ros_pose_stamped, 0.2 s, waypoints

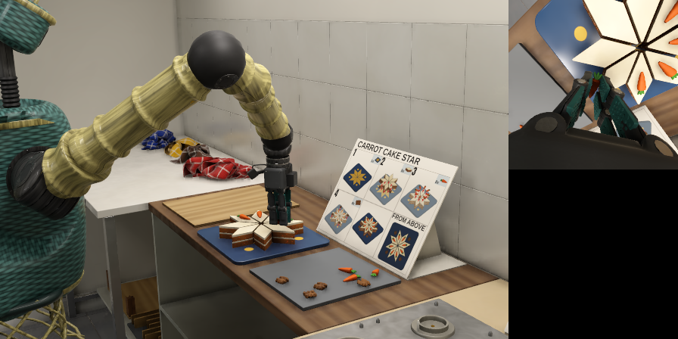R 661 -282 96, 1 0 -100, 81 59 0, 15. Base. Camera -272 -1744 677, 49 84 -25, 86 -51 -4
pose: {position: {x: 0.6614, y: -0.2818, z: 0.0963}, orientation: {x: 0.453, y: 0.892, z: 0.000, w: 0.004}}
gripper: {position: 0.0146}
base: {forward: 0.0000, left: 0.0000, turn_left: 0.000}

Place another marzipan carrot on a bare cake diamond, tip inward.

pose: {position: {x: 0.6444, y: -0.2386, z: 0.0965}, orientation: {x: 0.382, y: 0.924, z: 0.000, w: 0.004}}
gripper: {position: 0.0127}
base: {forward: 0.0001, left: 0.0000, turn_left: 0.000}
